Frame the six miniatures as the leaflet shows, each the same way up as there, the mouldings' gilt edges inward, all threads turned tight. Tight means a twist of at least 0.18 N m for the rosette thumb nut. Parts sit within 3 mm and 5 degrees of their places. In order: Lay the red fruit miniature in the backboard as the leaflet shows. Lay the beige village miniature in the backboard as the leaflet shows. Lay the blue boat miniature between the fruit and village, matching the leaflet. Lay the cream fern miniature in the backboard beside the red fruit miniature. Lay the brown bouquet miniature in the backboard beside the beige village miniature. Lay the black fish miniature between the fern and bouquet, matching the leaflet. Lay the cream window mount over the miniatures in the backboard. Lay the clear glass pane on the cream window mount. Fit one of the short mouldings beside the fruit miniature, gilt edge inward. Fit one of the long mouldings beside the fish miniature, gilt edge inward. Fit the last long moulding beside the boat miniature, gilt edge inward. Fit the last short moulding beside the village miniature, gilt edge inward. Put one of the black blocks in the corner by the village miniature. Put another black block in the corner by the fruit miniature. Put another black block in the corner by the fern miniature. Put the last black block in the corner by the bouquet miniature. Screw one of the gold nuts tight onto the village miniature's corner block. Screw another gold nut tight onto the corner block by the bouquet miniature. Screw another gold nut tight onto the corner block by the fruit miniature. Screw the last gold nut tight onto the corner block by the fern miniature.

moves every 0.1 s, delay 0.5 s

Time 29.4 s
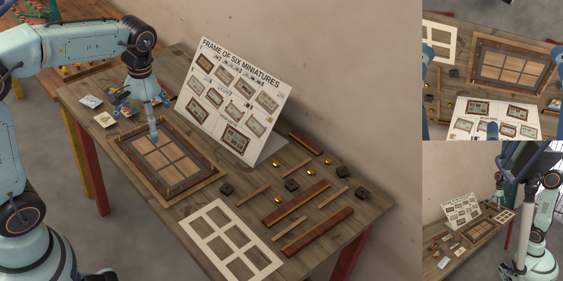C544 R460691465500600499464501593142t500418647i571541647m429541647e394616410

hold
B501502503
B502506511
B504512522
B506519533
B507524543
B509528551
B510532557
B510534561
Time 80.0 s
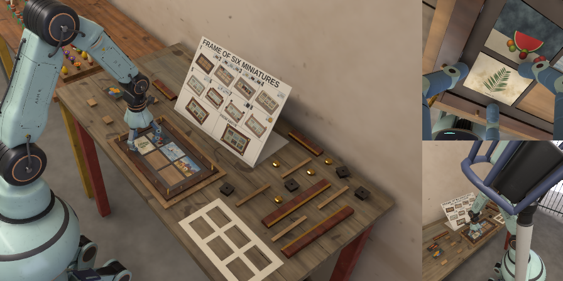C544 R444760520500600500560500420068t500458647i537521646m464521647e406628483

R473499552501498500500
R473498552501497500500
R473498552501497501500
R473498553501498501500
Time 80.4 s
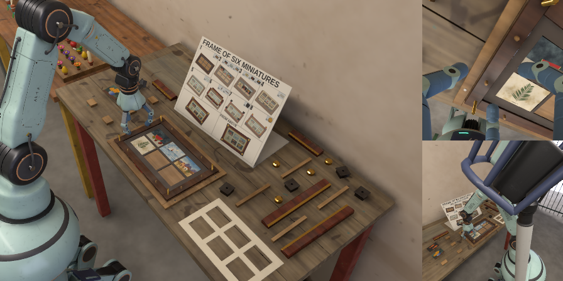C544 R436755536501600500562500422068t500458647i537521646m464521647e402629487

R474499552501498500500
R475499550501497500500
R476499547
R480499538500498501500
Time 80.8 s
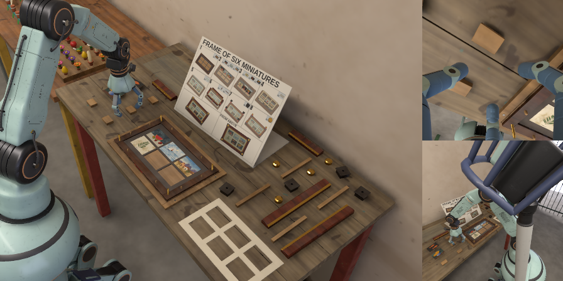C544 R425754559501600499565499424068t500458647i537521646m464521647e400635499

R486499527
R493499514501499500500
R498500504
hold
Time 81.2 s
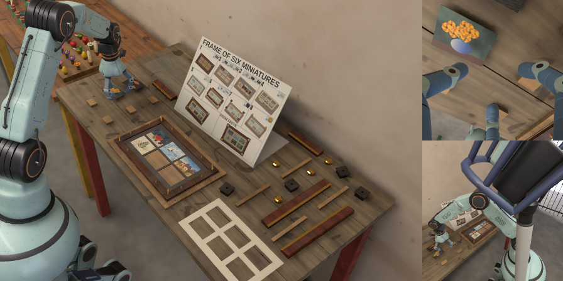C544 R414754582500600500568499427068t500458647i537521646m464521647e396644512

hold
R501511501500499500500
R501521501500498500500
R501520501500498500500
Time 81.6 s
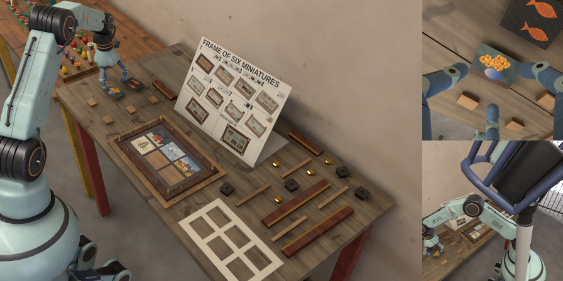C544 R408753595500600499569500428068t500458647i537521646m464521647e393651519

R501515500
R501510500
R500506500
R500504500
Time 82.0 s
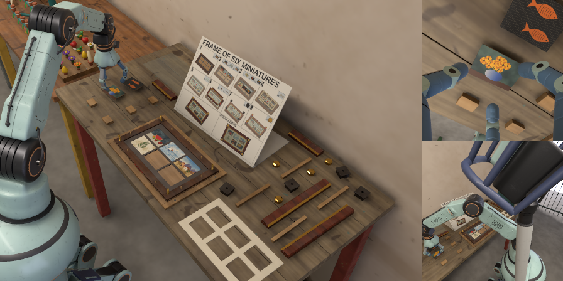C544 R408755595500600500570500428068t500458647i537521646m464521647e394652519

R500503500
hold
hold
hold
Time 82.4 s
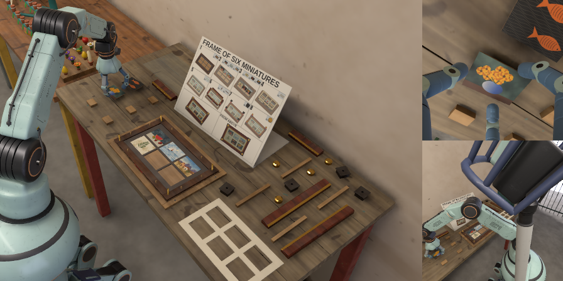C544 R408762595500600500571500430068t500458647i537521646m464521647e394655522

hold
R500501500
hold
hold
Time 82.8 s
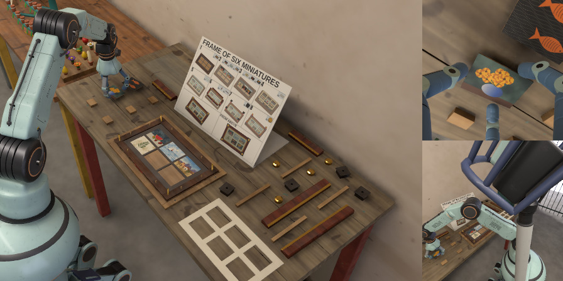C544 R408763595500600500571500430068t500458647i537521646m464521647e394656522

hold
Rt500505500i496498500m504497500
hold
Rt500505500i496498500m504497500
Rt500505500i496498500m505498500
Rt500505500i496498500m505498500
Rt500501500i500499500m501500500
R500500500500499500500t500505499i495497499m506497498
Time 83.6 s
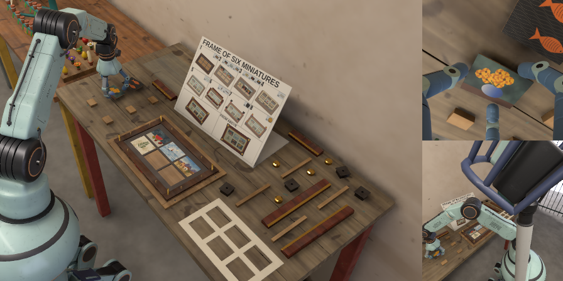C544 R408763595500600500571500430066t500459647i536521646m464521647e394656522

Rt500506499i493496499m508496498
Rt500506498
Rt500503499
hold
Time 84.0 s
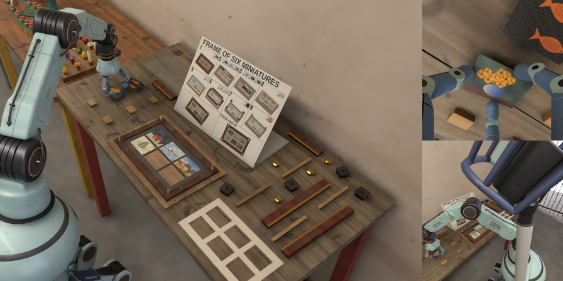C544 R408763595500600500571500430056t500465647i532519646m469518647e394656522

Ri493497498
R500500500
hold
Rm507497498
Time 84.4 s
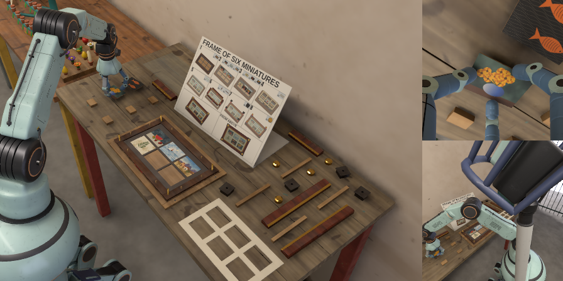C544 R408763595500600500572500430051t500470646i532517647m470516646e394656522

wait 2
R500490500
R502480497
R511481482500501500500
R521488466500502500500
R527493456
R529497452500502500500
R530500450
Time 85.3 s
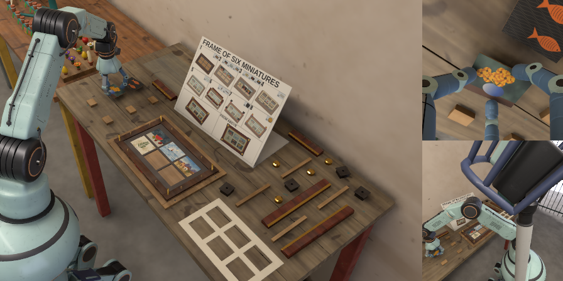C544 R409760595500600500572500430051t500469646i531517646m470516647e394655522

R529500451499502500500
R530500450499502500500
R530500450499502500500
R530500450499502500500
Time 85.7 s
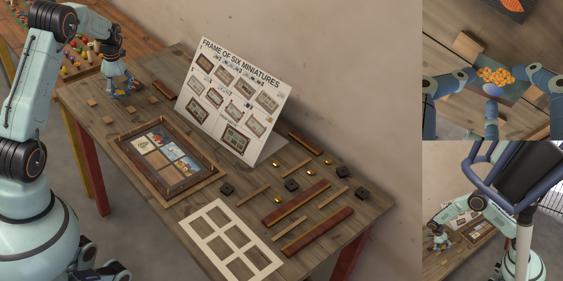C544 R418756580500600501570500429051t500469646i531517646m470516646e397645512

R531500450
R530500451499502499500
R529500451
R530500450499502500500
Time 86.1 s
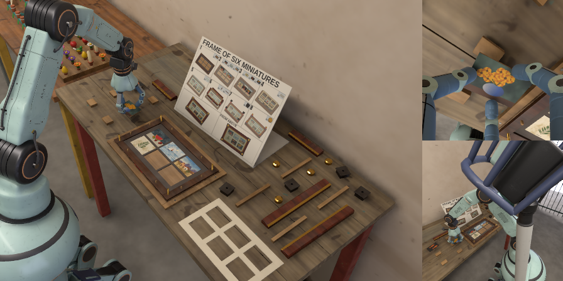C544 R430756557500600501568501427051t500469646i531517646m470516646e401636500

R531500451499502500500
R531500450
R530501450499502499500
R530500451
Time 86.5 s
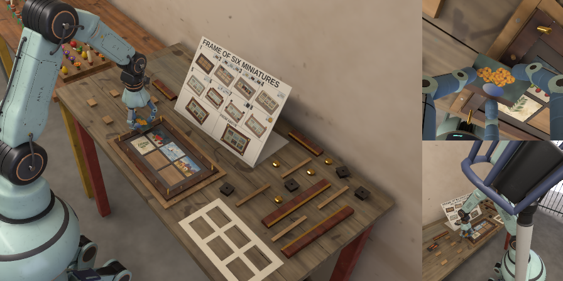C544 R443756535500600501566501425051t500469646i531517646m470516646e405631489

R530500451499502500500
R530500452
R529502454499502499500
R520508467
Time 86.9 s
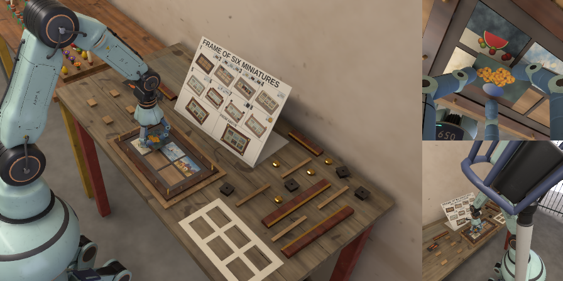C544 R455756513499600501564501423051t500469646i531517646m470516646e408628480

R510514482
R505511493
hold
hold
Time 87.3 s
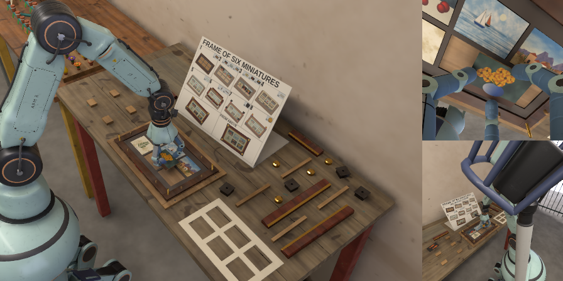C544 R468756491499600501562501422051t500469646i531517646m470516646e413628474

hold
hold
R499503500500501500500
R498506499500502500500
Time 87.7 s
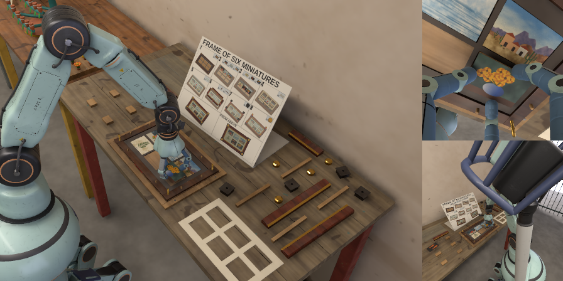C544 R472760484500600500561500421051t500469646i531517646m470516646e418630472

R498505499
R498503499500501500500
R499502499
R500502500
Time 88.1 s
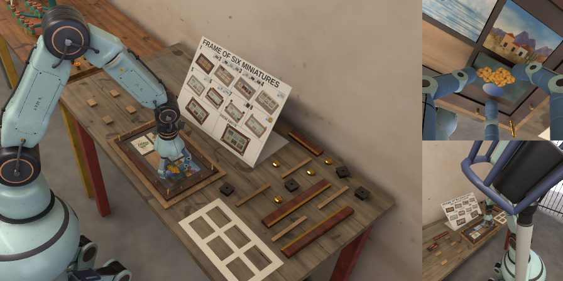C544 R472760484500600500561500421051t500469646i531517646m470516646e418630472

hold
hold
hold
Rt500501500i495498499m506498499
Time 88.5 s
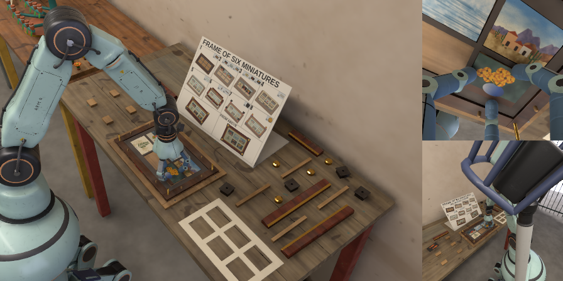C544 R471762483500600500559500420051t500469646i531517646m470516646e419630472

Rt500496500i499501499m501501499
Rt500491501i503503500m496504500
Rt500489500i505504500m494505500
Rm494505500
Rt500497500m496502500
hold
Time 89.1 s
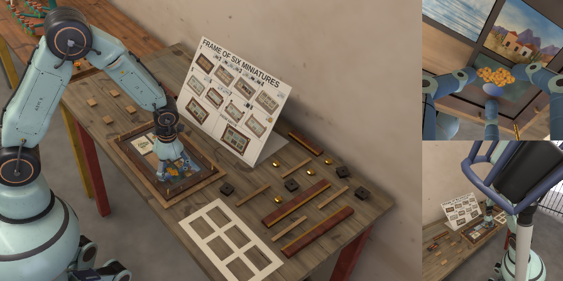C544 R471762484500600500559500420051t500469646i532517646m470516647e419631472

hold
hold
hold
R499487501
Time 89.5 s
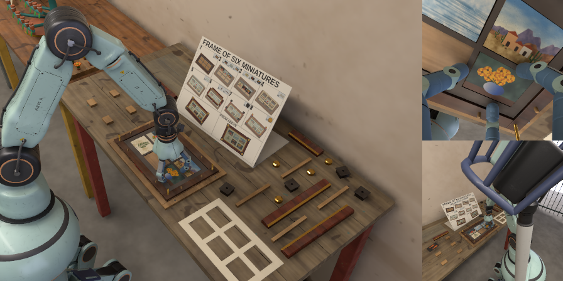C544 R471762484500600500559500420066t500458646i536520646m465521646e419631472

R498474504
R493469517
R487471532500499500500
R483482544500498501500
R481494550500498501500
R480500553501497501500
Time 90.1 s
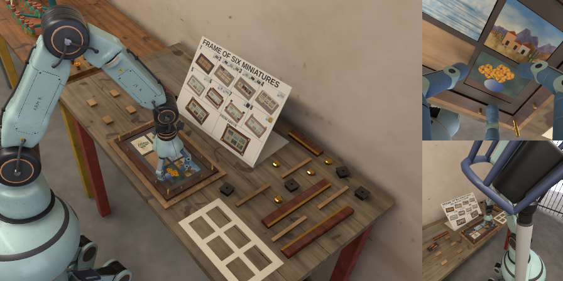C544 R471758484500600500559500420067t500458646i536521646m464521646e418630472

R479501552
R480500551501498500500
R480500552501497500500
R480501552
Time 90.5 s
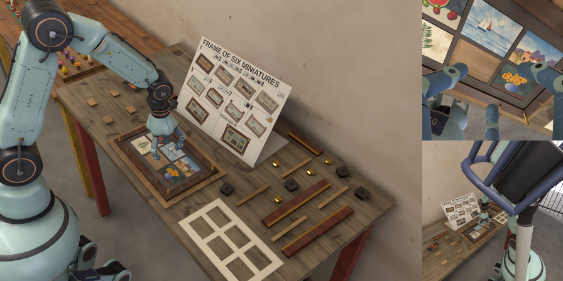C544 R465749499500600499561499421067t500458646i536521646m463521646e409625472

R479501553500498501500
R480500552500497501500
R480500552501497500500
R479500553501498500500
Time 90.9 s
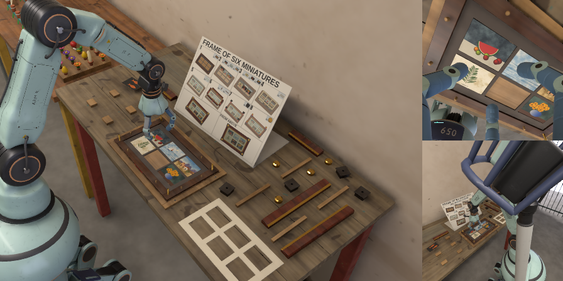C544 R457749522500600500564499423067t500458646i536521646m463521646e407627480

R479500552501498501500
R480501552501498501500
R481501552501497500500
R480500553501497500500
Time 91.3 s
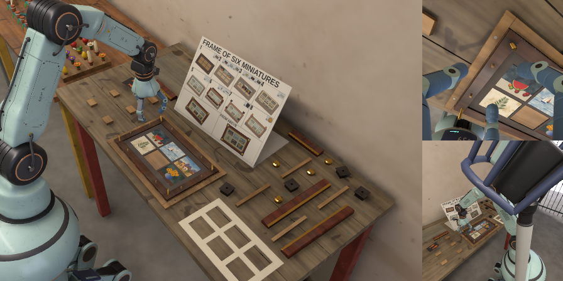C544 R449749545500600499567499426067t500458646i536521646m463521646e407632490

R480500552501498500500
R480500551501498500500
R480500551501497500500
R480501551
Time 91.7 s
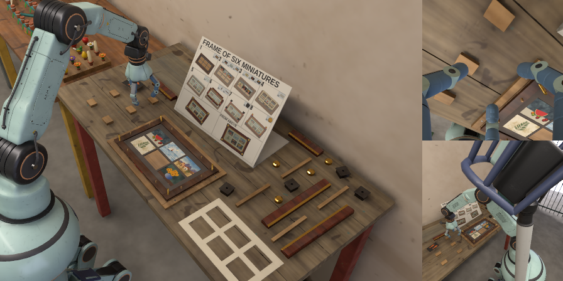C544 R440749568500600499569500428067t500458646i536521646m463521646e406639502

R482503547501498500500
R488510532
R494515517
R498511506
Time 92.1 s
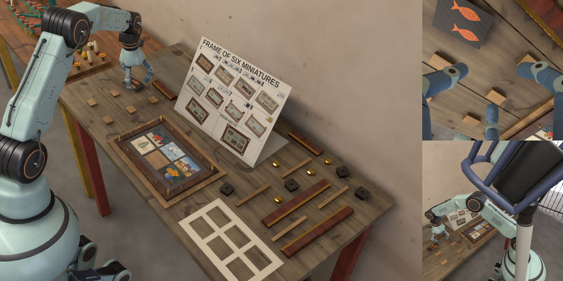C544 R432748591500600499572500430067t500458646i536521646m463521646e404651515

hold
hold
hold
R500511500
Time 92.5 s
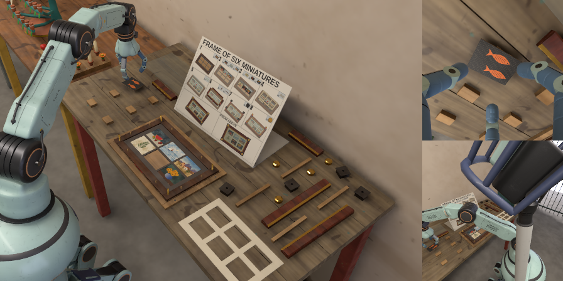C544 R426752608500600499573499432067t500458646i536521646m463521646e401667527

R500521500
R501520500
R501515500
R500510500
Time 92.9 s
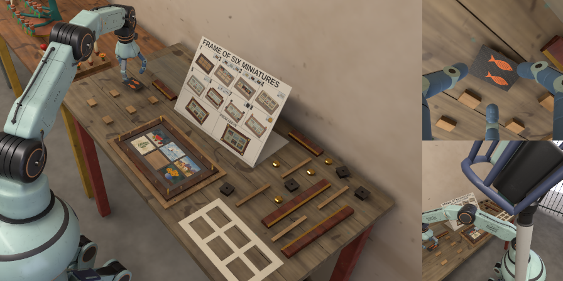C544 R426753609500600500573500432067t500458646i536521646m463521646e401670528

R500506500
R500503500
R500502500
hold
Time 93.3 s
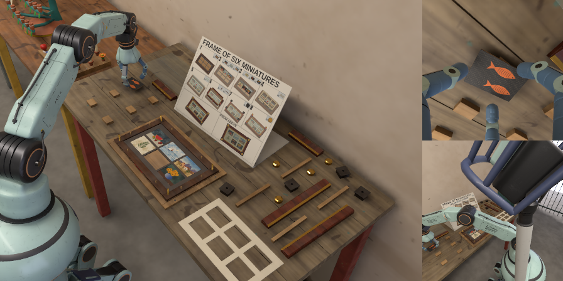C544 R426760609500600500573500432067t500458646i536521646m463521646e401672529

R500501500
hold
hold
hold
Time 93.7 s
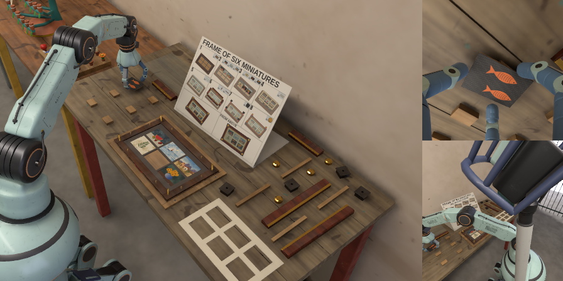C544 R426763609500600500573500432067t500458646i536521646m463521646e401674530

R500501500
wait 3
Rt500505500i496498500m504498500
hold
Rt500505500i496498500m504498500
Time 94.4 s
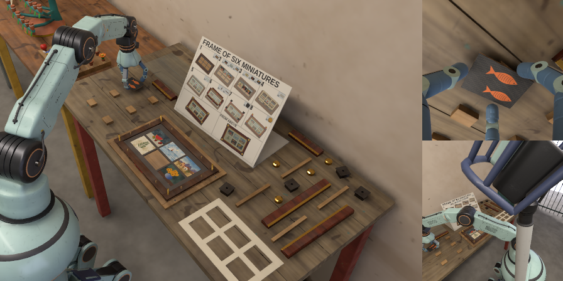C544 R426763609500600500573500432067t500458646i536521646m463521646e401674530

Rt500505500i496498500m504498500
Rt500505500i496498500m504498500
Rt500499500i500501500m504498500
Rt500498500i501501500m504498500
Rt500503499i496498499
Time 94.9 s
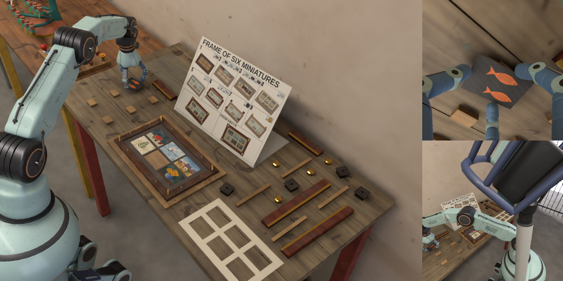C544 R426763609500600500573500432060t500463647i533519646m466519646e402674530

Rt500507498i492496498m507497498
Rt500507499
hold
hold
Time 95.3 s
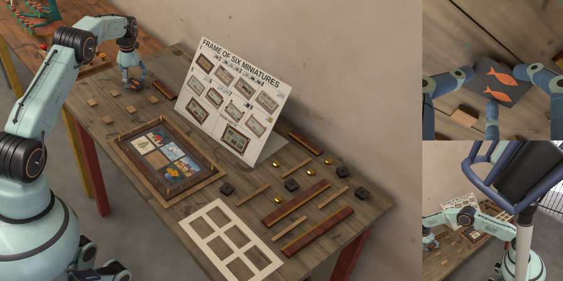C544 R426763609500600500573500432056t500465647i532519647m469518647e402674530

R500500500
hold
hold
hold
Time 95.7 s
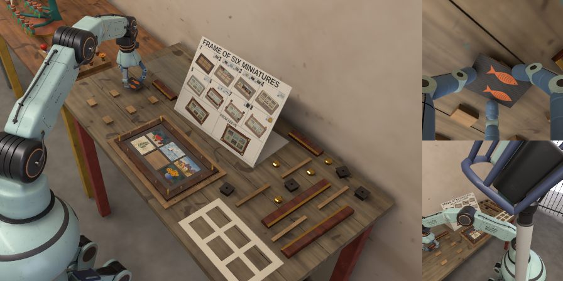C544 R426763609500600500573500432051t500469646i531517646m469517647e402674530

R500490500
R501479499
R503467493500495500500
R505464483500487500500
R510475468500476500500
R515491456499466500500
R518498450499461500500
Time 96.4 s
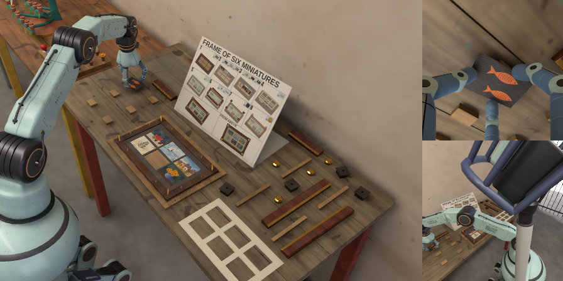C544 R426762609500600500573500432051t500469646i531517646m469517646e401673530

R518500449500460500500
R517500448500460500500
R517500448500460500500
R516499451499461500500
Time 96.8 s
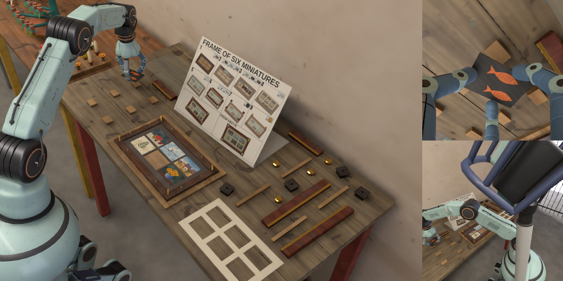C544 R428749602500600501585500448051t500469646i531517646m469517646e402660523

R517500450499461499500
R517500450500461499500
R517500450500460500500
R517500449499460500500
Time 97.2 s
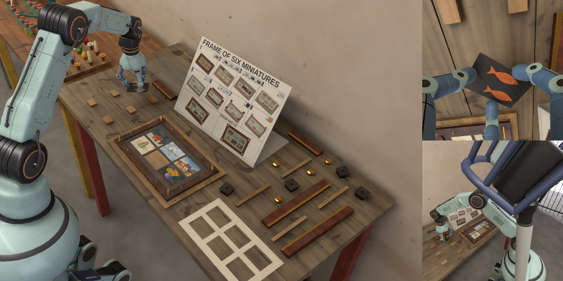C544 R435749579500600501600500505051t500469646i531517646m469517646e404645509

R517500449499460499500
R517499451499461499500
R518500450499461499500
R518500449499460500500
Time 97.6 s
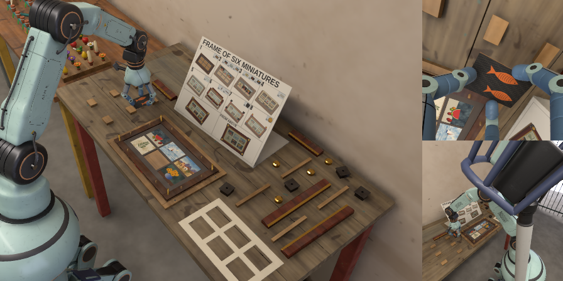C544 R442749557500600501580499559051t500469646i531517646m469517646e405635496

R517500450499461500500
R517500451499461499500
R517502452500461499500
R514512459499468499500
